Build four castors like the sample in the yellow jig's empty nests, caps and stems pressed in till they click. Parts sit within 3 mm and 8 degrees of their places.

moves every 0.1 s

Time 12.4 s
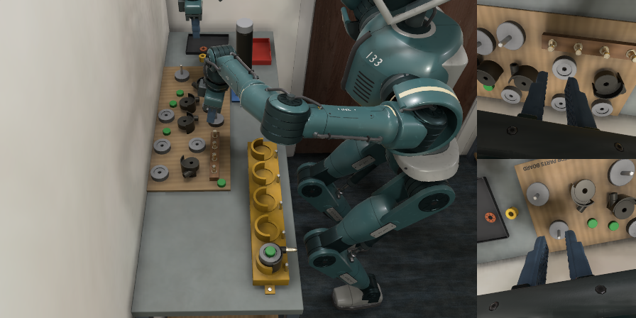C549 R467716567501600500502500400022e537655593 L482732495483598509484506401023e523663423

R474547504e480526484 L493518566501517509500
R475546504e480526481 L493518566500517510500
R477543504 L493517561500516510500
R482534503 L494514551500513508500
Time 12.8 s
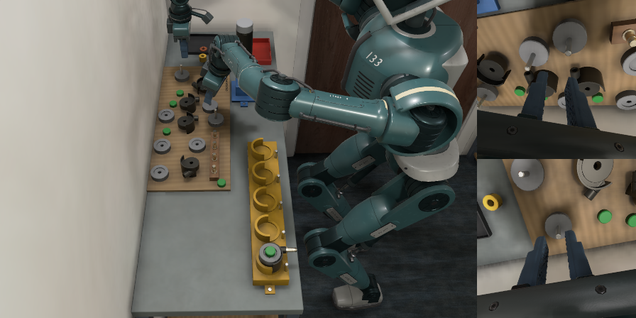C549 R456736569501600500502500400022e528666585 L479739522474595514460502408023e522670446

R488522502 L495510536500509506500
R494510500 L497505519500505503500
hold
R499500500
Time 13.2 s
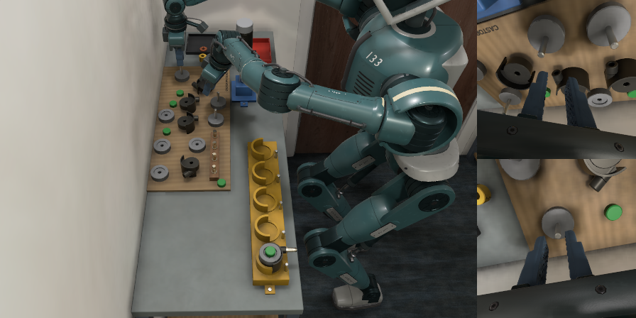C549 R453742569500600500502500400022e525671582 L478742532471594516452500412023e523674455

hold
hold
L504493503499507501500
R500501499 L509489506499514501500
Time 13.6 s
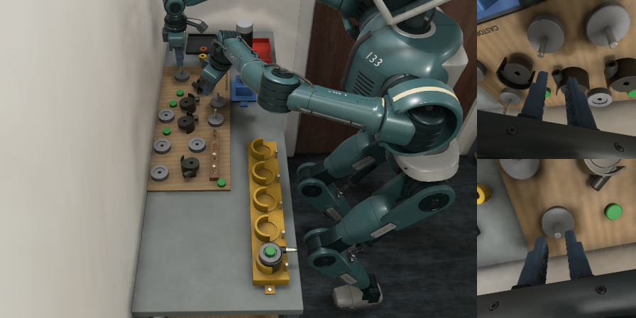C549 R453742569500600500502500400022e525671582 L479741532471594517449500414023e523673455

R500501499499501500500 L514498509499518501500e500496498
R500503499 L516513509499518501500
R500515500 L511527507499512501500
R500525500500500500478 L504533503500504500477
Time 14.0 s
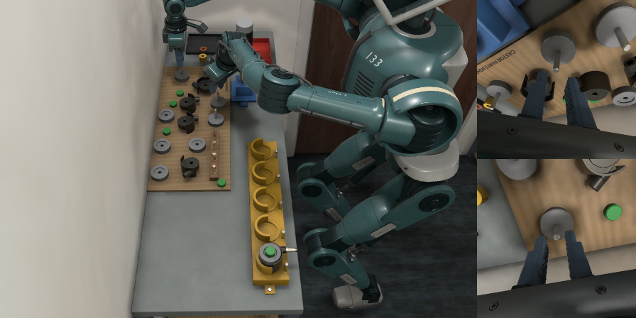C549 R453744569500600499501499400022e525673582 L484745535474594522431498428023e523675454

R499521500 L500524500
L500508499500500500500
L500500499
L500500500
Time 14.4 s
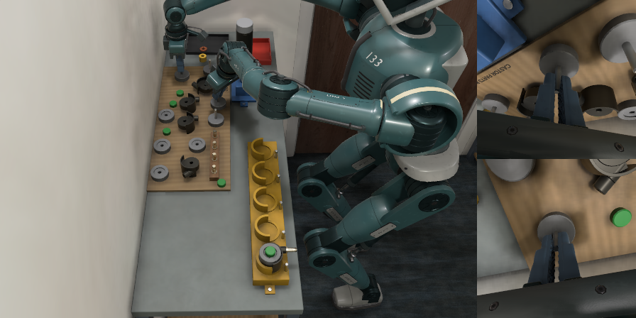C549 R453750569500600499501499400007e525676581 L484751535474594522430498428006e523679455

hold
R500498500 L500498500
R500491500 L500491500
R502482498 L501482498500499500500
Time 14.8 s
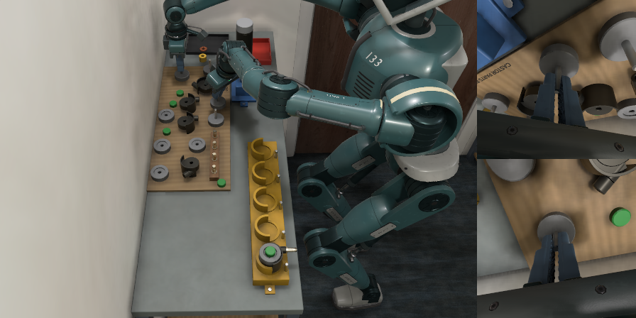C549 R453748569500600499501499400007e525675581 L484750536475594522430498428006e523678455

R508471487e506476506 L504470486500496499500
R516464473 L508462471500492499500
R525467457 L513465453500490499500e497464455
R531476447 L517475443499489499500e501466446
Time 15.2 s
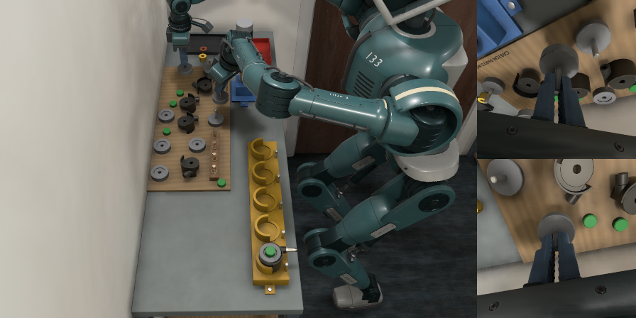C549 R459735559500600500501500400007e528664584 L487736524473594520437498422006e522667443

R533485442 L518483436499488498500e505472442
R534489440 L518488434499488498500
R535493439 L518491433499488499500
R535495440e496485481 L518493433499488499500
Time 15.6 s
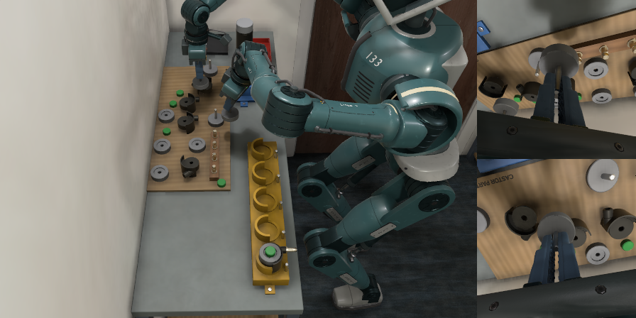C549 R473730534500600500502500400007e529656581 L495730498471595514452499413006e525658418

R534497441e495485476 L518495433500488499500
R534498440e493488471 L518497432500488499500
R535499440e493490468 L519499432499488499500
R534500440e493492464 L518501433499488500500
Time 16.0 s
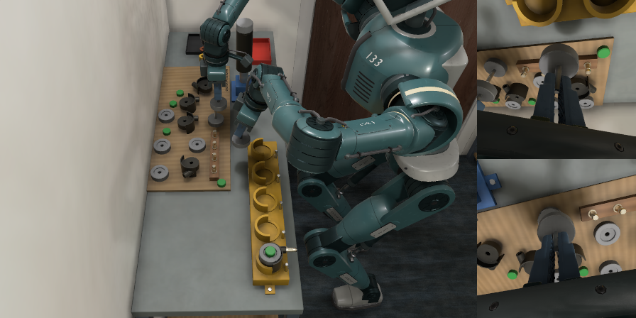C549 R488729509500600500501500400007e526651570 L503728470470595510467499406006e536655394

R534501440e493494459 L519502432499488500500
R534502440e495496456 L518503432500488500500
R535503440e497497453 L518504432500488500500
R535504440e499500450 L518506432500488500500
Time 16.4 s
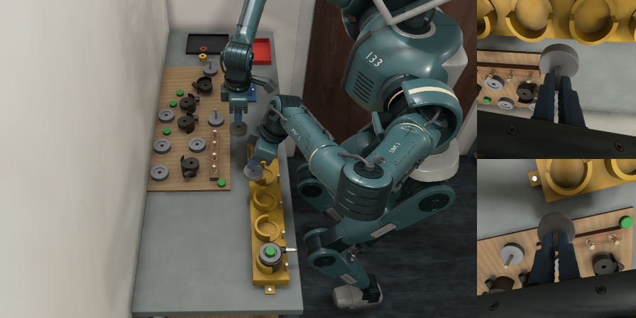C549 R502730484500600500501500400007e524649551 L511729442468595505484500401006e557660372

R533506441e501503449 L518508433499489501500
R531507444e504506450 L517511437499489501500
R526508455 L513513450500491501500
R519507469 L509514466500493500500
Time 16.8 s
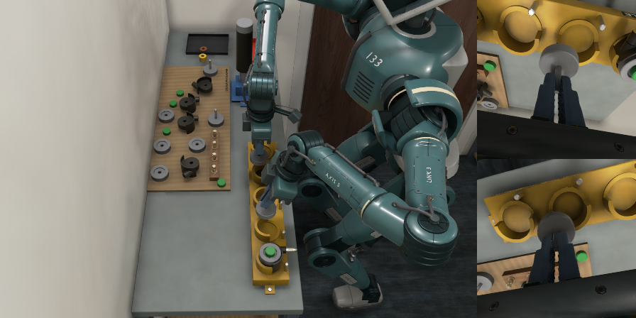C549 R516733461500600500502500400007e526651531 L518733417466594501498500400006e583673359

R508504485 L504509483
R502502495
hold
L500500500
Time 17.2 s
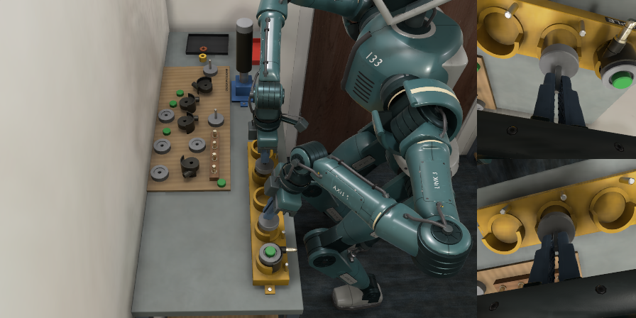C549 R518734457500600499501499400007e526652527 L519735413466594499501500400006e587676358

L500501500
R500504501 L500504501499499501500
R500509501500500501500 L500509502
R500517501 L500517501
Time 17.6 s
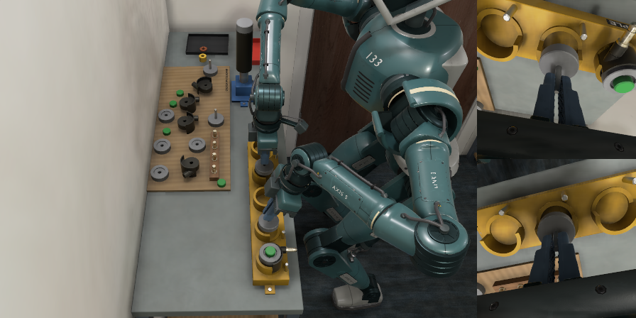C549 R518737458500600499501499400007e526653527 L519738414466594498502499400007e586676358

R500522501 L499522500
R500520500 L499521500
R500514500 L500514500e498504499
R500507500 L501507500e500506499
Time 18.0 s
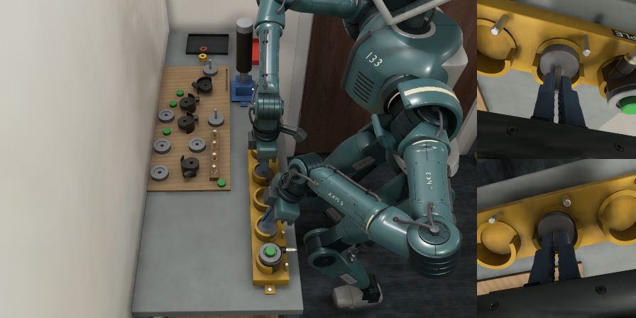C549 R518744458500600499501499400007e525657526 L519745414465594498502499400007e585677358

hold
hold
hold
R500500500500500500510 L500501500500500500510
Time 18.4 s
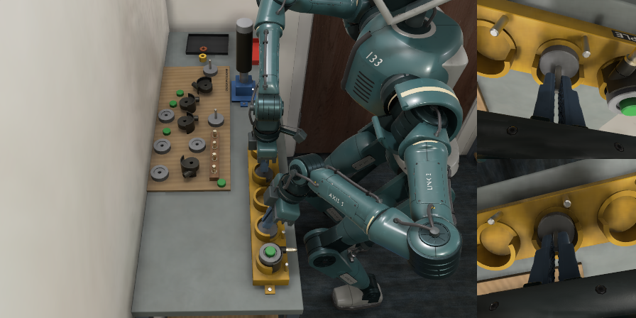C549 R518744458500600499501499400007e525657526 L519745414465594498502499400007e585678358

R500500500500500500509 L500501500500500500509
hold
hold
R500493500 L500492500
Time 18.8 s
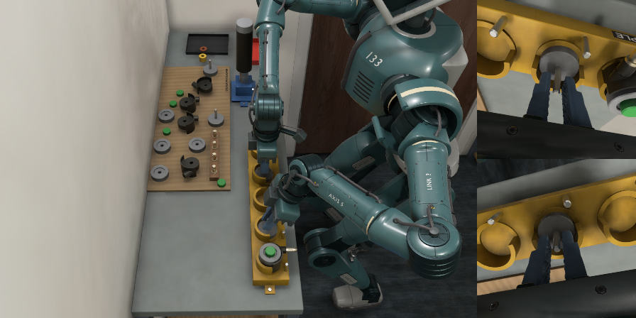C549 R518744458500600499501499400016e525657526 L519746414465594498502499400016e585678358

R500480500e504487502 L500479500
R499467507e505478510 L499468502500500499500
R497459519 L498464507500500497500
R492457533500500500507 L494465518500500496506
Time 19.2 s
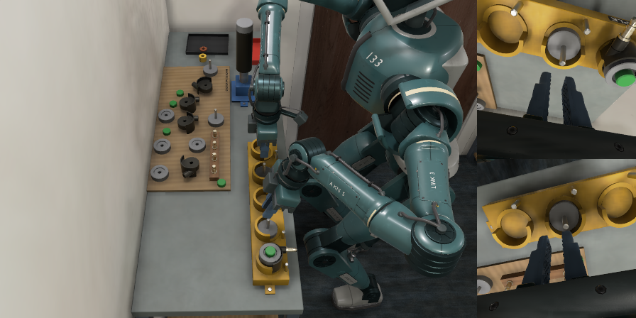C549 R517730463499600499502499400016e526649531 L518732415468595498502499400016e584676358

R488460544 L490470531500500496500
R486465551 L487478541500500496500e450471519
R484470556 L484486546500500495500e446469526
R483475558 L484493548500500495500e447475531
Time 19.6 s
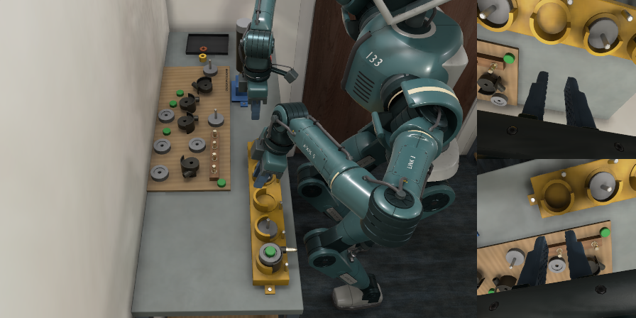C549 R511716484499600499502499400023e528641553 L512724432474596497502498400022e565665366

R482479560 L484498548501501496500e451481536
R480482561 L484502549501501496500
R480486561e516501547 L484504548501500496500
R479490561e517504544 L484506548500500496500
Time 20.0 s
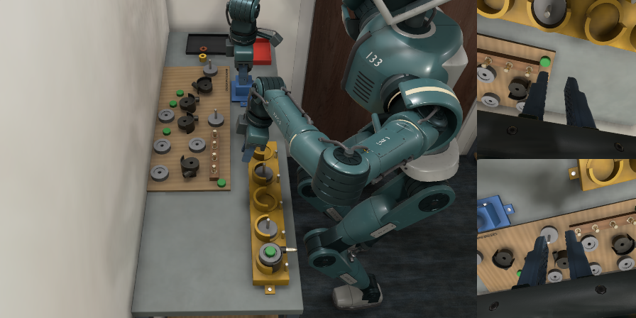C549 R502709510499600499502499400023e534640575 L505725452480598498502498400022e545658382

R480493561e518506541 L485507548500500495500
R479495562 L484508548501500495500
R479498562 L484509547501500496500
R478502561 L484511546501500496500
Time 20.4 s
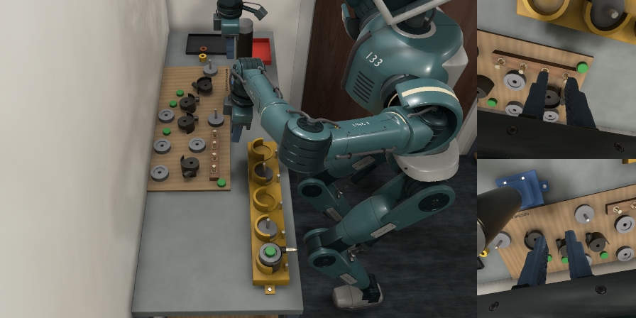C549 R494707536499600499502499400023e541645592 L498729472486599498502498400022e531659401

R478507562e514514526 L484512547500500496500e479508548
R477511561e512513521 L484512547500501496500e483509548
R478515558501500500500e509515517 L485512546500501496500e486512548
R479524555e505518514 L485514546501500496500e489516548
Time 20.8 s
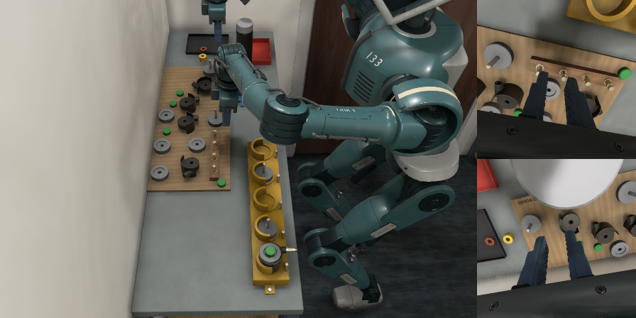C549 R484713561500600499502499400023e546651602 L492734492493600498501498400022e523663421

R479533552e501520511 L484514546501500496500e493517550
R481542542e497522507 L484514544500500497500
R486552528e494528505 L485514541500500497500
R491551514e492527502 L488513534500500497500
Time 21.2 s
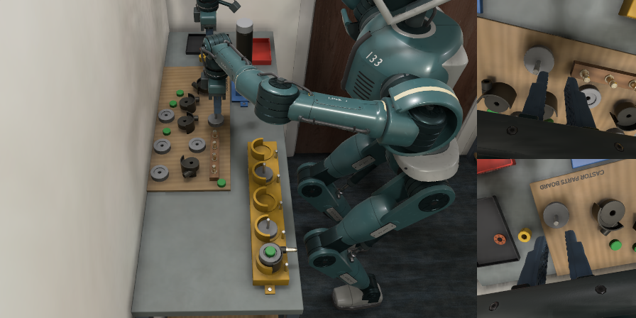C549 R477732577500600499502499400023e546661606 L486740510499600498501498400022e521671443

R495540503 L490509524501500498500
R498525498 L494505515
R500510497
R500503498
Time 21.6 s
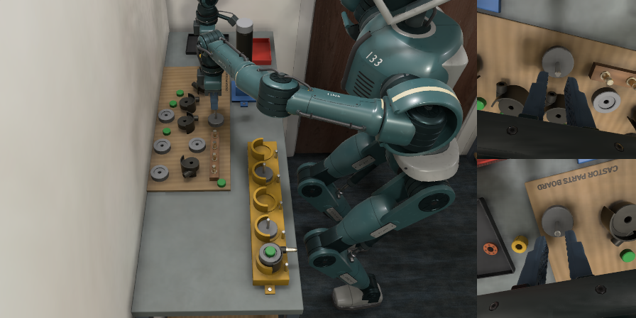C549 R476741577500600500502500400023e543667605 L484742516500600499501499400022e523675453

hold
hold
R500499500
hold
R500499500
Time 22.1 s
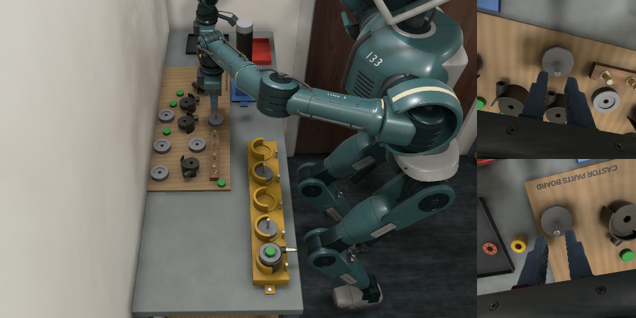C549 R476741577500600500502500400023e543667605 L484742515500600499501499400022e522675452

R500499500
hold
hold
hold
R500515500 L500516500499500500500
